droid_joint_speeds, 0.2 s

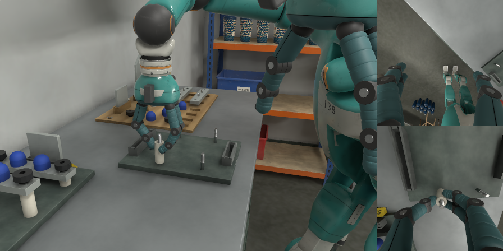R joints 109 49 -93 84 103 -76 -84, 541 -122 910, -1 0 -100, -76 65 1, 9, tips 0 -14 145, 12 12 146, -12 12 146. L joints 134 69 -106 92 -61 84 -47, 508 232 1076, 0 0 -100, 0 -100 0, 126, tips 0 75 145, 12 -74 147, -12 -74 147. Torso joints 449. Base. Camera 736 435 1180, -40 -84 -36, -91 42 2

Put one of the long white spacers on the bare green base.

[-0.04, -0.02, -0.01, -0.01, -0.03, 0.03, 0.01, 1.00, 0.000, 0.000, 0.000, 0.000, 0.000, 0.000, 0.000, 0.000, 0.000, 0.00, 0.00, 0.00, 0.00, 0.00, 0.00, 0.00, 0.00, 0.000, 0.000, 0.000, 0.000, 0.000, 0.000, 0.000, 0.000, 0.000, 0.000, 0.000, 0.000, 0.00]
